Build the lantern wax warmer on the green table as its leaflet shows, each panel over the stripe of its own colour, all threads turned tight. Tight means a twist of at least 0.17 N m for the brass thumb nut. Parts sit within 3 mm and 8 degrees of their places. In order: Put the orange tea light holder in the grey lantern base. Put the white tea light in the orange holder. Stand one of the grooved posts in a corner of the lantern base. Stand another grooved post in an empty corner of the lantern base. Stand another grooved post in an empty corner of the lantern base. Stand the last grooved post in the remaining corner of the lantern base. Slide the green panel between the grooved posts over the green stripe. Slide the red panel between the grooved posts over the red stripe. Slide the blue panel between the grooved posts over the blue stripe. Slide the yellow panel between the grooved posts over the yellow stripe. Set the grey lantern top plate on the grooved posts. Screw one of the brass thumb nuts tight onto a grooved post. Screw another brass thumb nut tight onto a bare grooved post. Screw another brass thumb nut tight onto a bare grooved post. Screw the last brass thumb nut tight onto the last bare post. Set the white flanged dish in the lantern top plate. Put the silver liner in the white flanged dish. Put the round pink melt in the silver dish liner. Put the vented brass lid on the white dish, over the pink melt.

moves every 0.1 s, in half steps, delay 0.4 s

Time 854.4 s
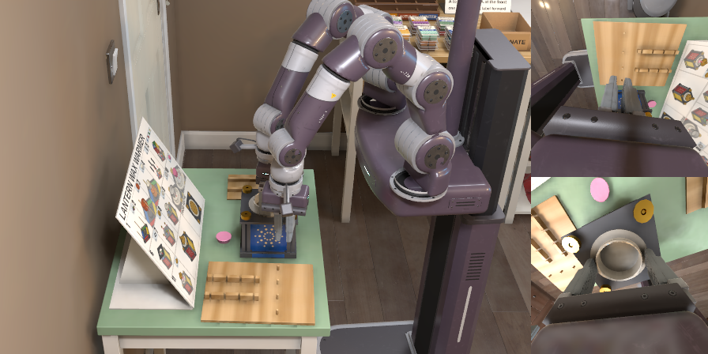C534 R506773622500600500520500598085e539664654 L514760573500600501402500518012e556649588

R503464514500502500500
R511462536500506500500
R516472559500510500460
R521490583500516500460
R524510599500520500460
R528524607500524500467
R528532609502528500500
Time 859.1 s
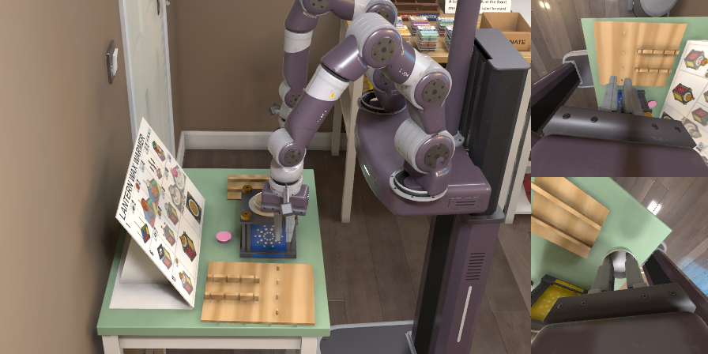C534 R519785679499600500572500569024e535660683 L514760573500600500402500518012e555649587

R480444401
R478446399
R478452399498500500500
R480464403
R481476409
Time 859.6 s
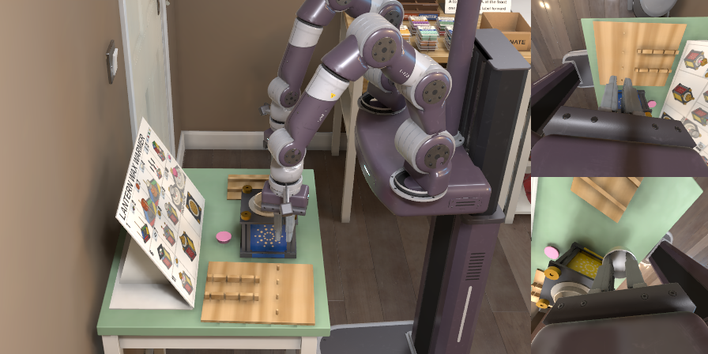C534 R513770652500600501571500570024e544654671 L514760573500600500402500518012e555649587

R485490423
R488504440
R493518462
R497524478
R498518490
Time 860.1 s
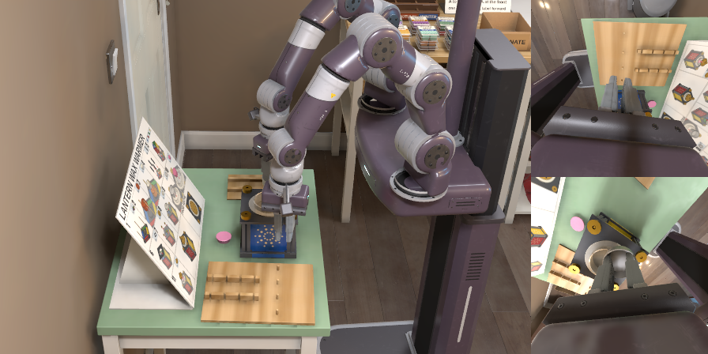C534 R507762628500600501571499570024e544656661 L514760573500600500402500518012e555649587

hold
hold
hold
R502514504
R500530506
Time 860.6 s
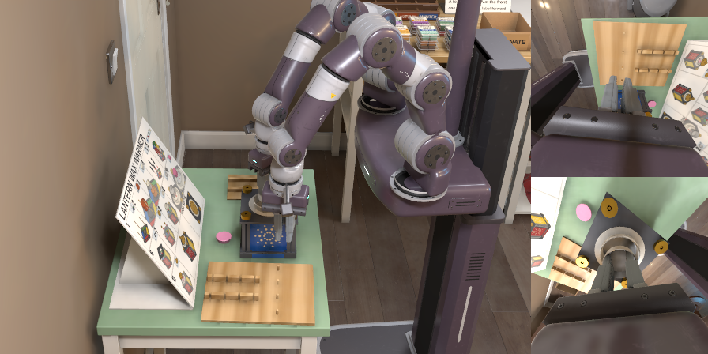C534 R506766622500600500571500570024e542661657 L514760573500600501402500518012e556649587

R500538506
R502534504
R502520502
hold
R502500502
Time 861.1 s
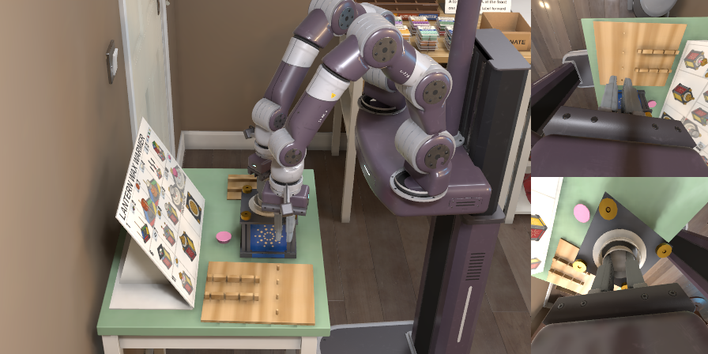C534 R506772622500600500571500570024e540664655 L514760573500600501402500518012e556649587

hold
hold
R502498502500500500490
hold
hold
hold
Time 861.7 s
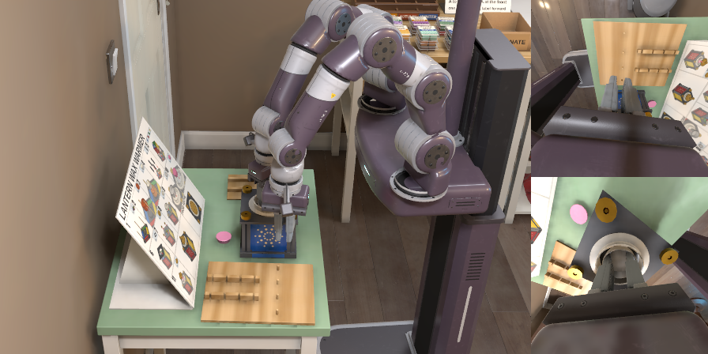C534 R506775622500600500571500570024e539665654 L514760573500600501402500518012e556649587

hold
hold
R504498500
R504498498500500500511
R504498498
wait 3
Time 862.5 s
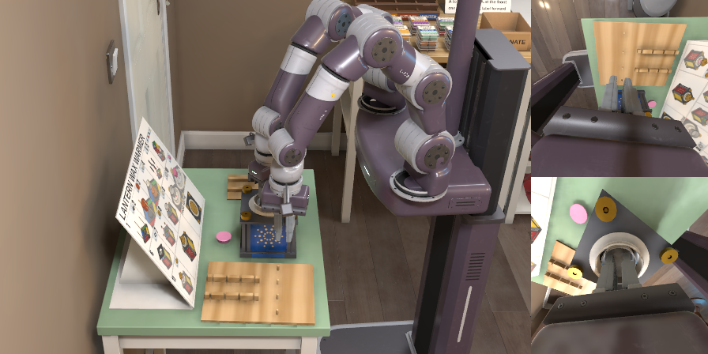C534 R506775622500600500571500570014e539665654 L514760573500600501402500518012e556649587

hold
R502498502500500500490
R502498502500500500490
hold
hold
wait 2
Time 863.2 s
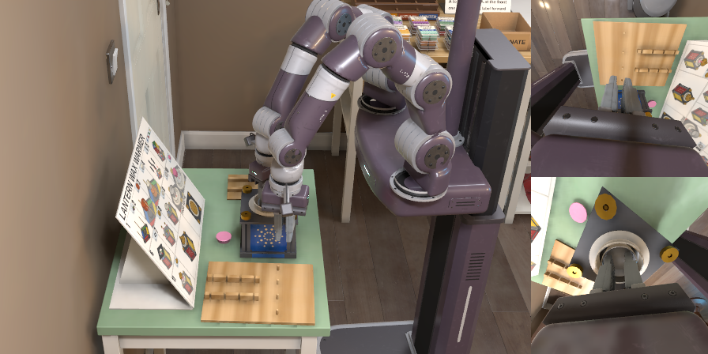C534 R506775622500600500571500570013e539665654 L514760573500600501402500518012e556649587

R502480502
R502460502500504500503
R502448502498518500500
R500450502498532500538
R500462502498534498500
R498476502500528498500
R492486502500524498500
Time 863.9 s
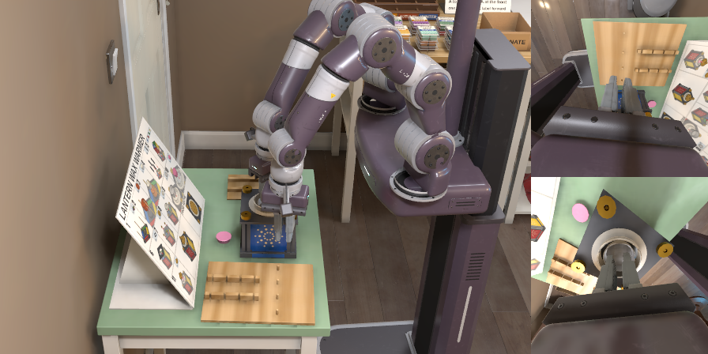C534 R506768622500600500575500566016e541662656 L514760573500600501402500518012e556649587

R488492502500522498500
R486494503500522498500
R486496503498522498500
R488496504498520498500
R488496504500520500500
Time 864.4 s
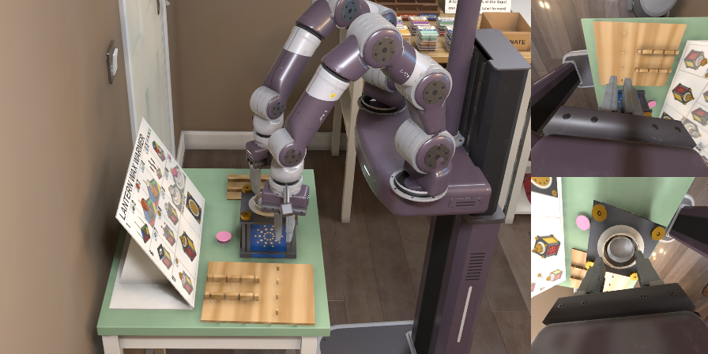C534 R504762622502600499590499544054e542659658 L514760573500600501402500518012e556649587

R488498504500520500500
R488498504500522498500
R488498504500522498500
R488498502498520500500
R490498502498520500500
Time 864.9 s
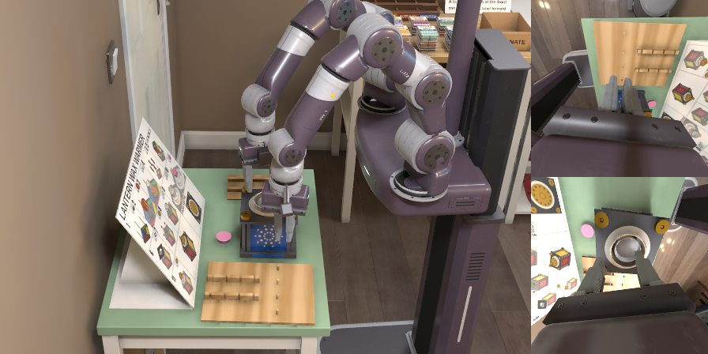C534 R500761622503600498597498526054e539660659 L514760573500600501402500518012e556649587

R490498504500522498500
R490498504500522498500
R488498504500520498500
R490498504500520498500
R490498504500522498500
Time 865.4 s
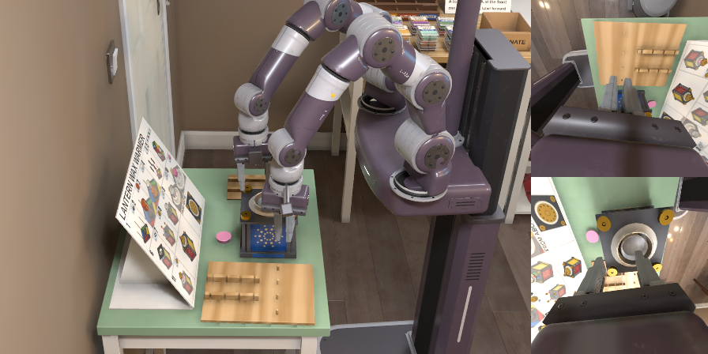C534 R497761622504600496600496508054e538661659 L514760573500600501402500518012e556649587

R484498503500528498500
R480500503500536498500
R478504503500546496500
R474506503500554494500
R472510505500558494500
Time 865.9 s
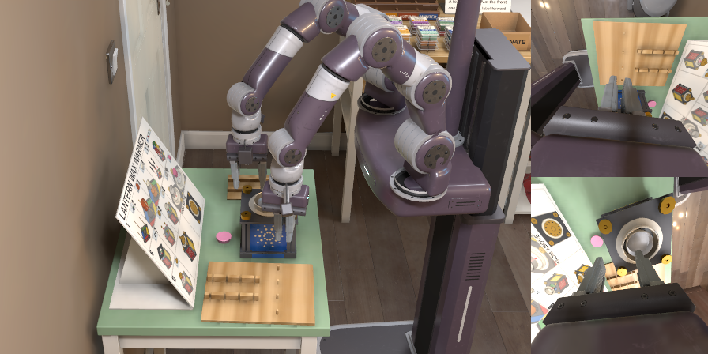C534 R493761623506600496599494484054e535663659 L514760573500600501402500518012e556649587

R474514505502558494500
R478518503502558494500
R480520503502558494500
R482522503502556494500
R484524503502556494500
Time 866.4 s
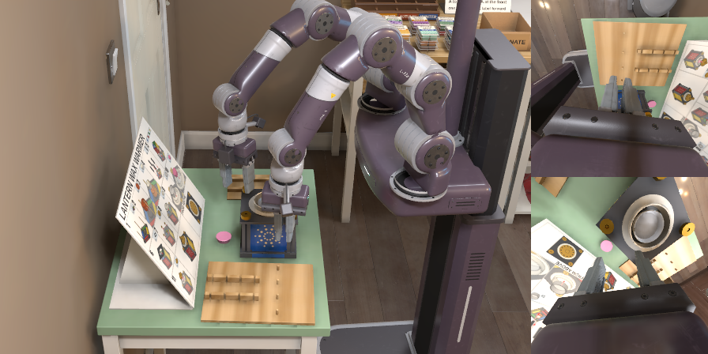C534 R486764624508599493579489440054e529668660 L514760573500600501402500518012e556649587

R486526503502558494500
R490528504502558492500
R490530502502558492500
R492530502504556492500
R492532502504558490500
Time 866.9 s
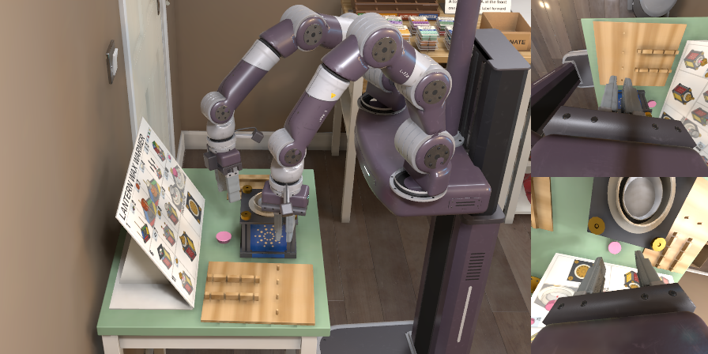C534 R481770624511599491536487408054e523675660 L514760573500600501402500518012e556649587

R494536502504558490500
R494540502506560490500
R494540502506560490500
R496542502506558490500
R498542500504552492500
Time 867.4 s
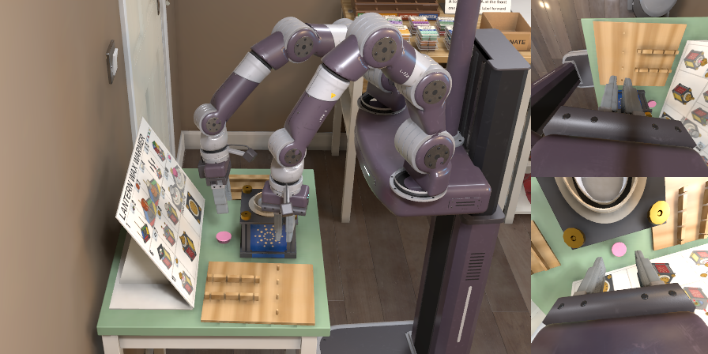C534 R478779624514598488482491402054e519683659 L514760573500600501402500518012e556649587

R502536498502536494500
R502528498502520496500
R502516500
R502504502500502502500
hold
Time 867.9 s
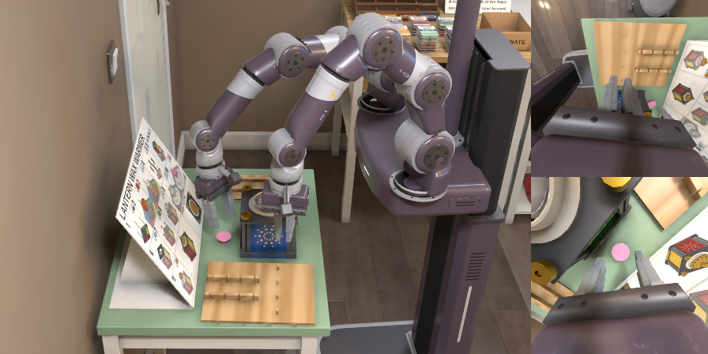C534 R477790624517598486440499420054e515691659 L514760573500600501402500518012e556649587

hold
R504512498
R506528496
R508534496500500498500
R506528496
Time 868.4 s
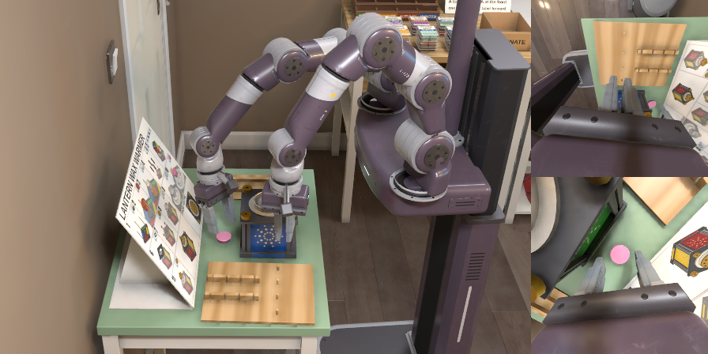C534 R477793623517598485435500424054e515694658 L514760573500600501402500518012e556649587

R506518500
hold
R502498502
R502498500498500502481
hold
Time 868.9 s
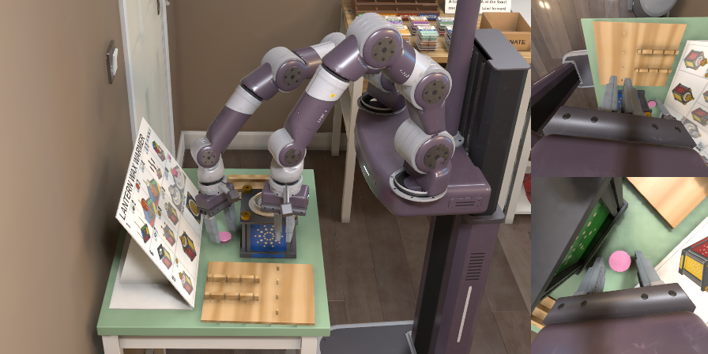C534 R478800622518597486435501424054e514700657 L514760573500600501402500518012e556649587

R502498502500500500500
hold
hold
R502498502500500500495
hold
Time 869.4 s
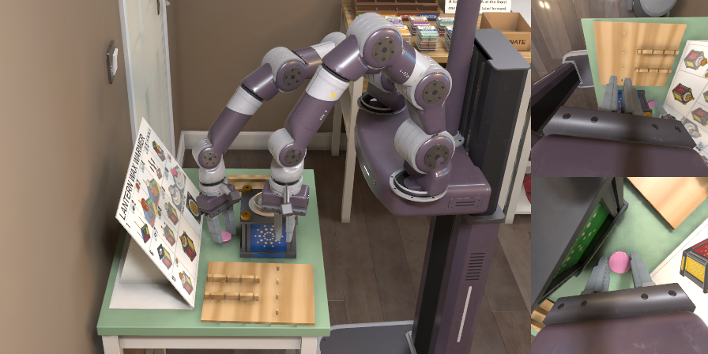C534 R478800622517597485435500424038e514699657 L514760573500600501402500518012e556649587

hold
R502480502500502500500
R500456502500508500500
R500428500500520500500
R500406500502534502500
R500390500502548502500
R498384500502556500500
R498392500502554498500
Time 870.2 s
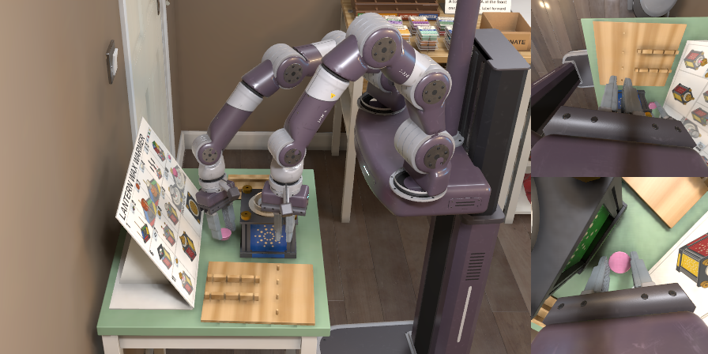C534 R478796622517597485433500426038e515696657 L514760573500600501402500518012e556649587

R504404500500550498500
R526428501498544498500
R550448500498536500500
R574470501500528500500
R586488501500522498500
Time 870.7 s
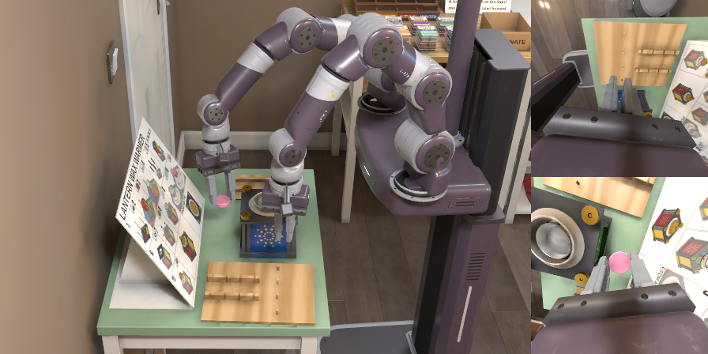C534 R477769622508598480409499460038e522674662 L514760573500600501402500518012e556649587

R582498501500512498500
R566498501
R552500500
R544504502
R534514501
